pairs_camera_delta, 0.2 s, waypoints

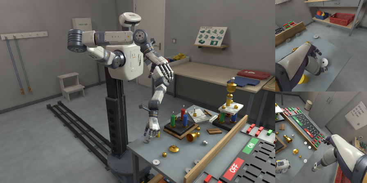R 115 -71 904, 3 92 38, 85 18 -50, 96, tips 15 -12 123, 21 106 124, 4 106 125, -13 107 122, -28 104 102. L 61 305 1177, -36 90 25, -29 -36 89, 33, tips 15 -14 124, 15 -80 125, 6 -44 74, -10 -41 66, -21 -39 60. Base. Camera 775, -3 -92 -38

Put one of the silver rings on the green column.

R: position x=+0 y=+0 z=+0 | L: position x=+1 y=+18 z=+7 rotation rx=-0.1 ry=+0.0 rz=+0.1 grip=-5 thumb thumb_x=+0 thumb_y=-6 thumb_z=+0 index index_x=+0 index_y=+5 index_z=+0 middle middle_x=+0 middle_y=+0 middle_z=+0 little little_x=+0 little_y=+0 little_z=+0 | base forward=+0 left=+0 turn_left=+0.0
